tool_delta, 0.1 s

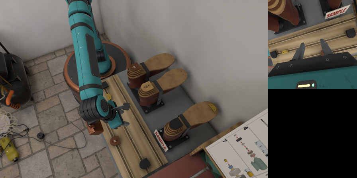R -50 802 314, 42 89 19, 40 0 -92, 53. Camera 1707, 0 86 50, 100 0 0

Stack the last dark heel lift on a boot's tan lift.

R442526520499499503500
